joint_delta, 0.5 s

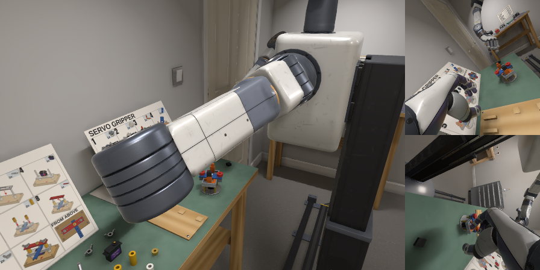R joints 98 55 -138 122 -43 23 49, 361 -126 118, 37 38 -85, -71 70 0, 25, tips 15 17 125, 15 70 126, 6 44 74, -10 41 66, -22 39 59. L joints 53 79 -82 113 143 -32 -87, 421 225 162, 13 -38 -92, -27 87 -40, 30, tips 15 -24 125, 23 -69 126, 7 -69 125, -10 -41 66, -21 -39 60. Torso joints 825. Base. Camera -71 757 596, 48 -78 -39, -86 -52 -1

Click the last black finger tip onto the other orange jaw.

R273608678344590701096485t500510498i500495499m500500499r500500500l500500500 L501500500500499499502499t501501500r500500500l500500499 B500500500
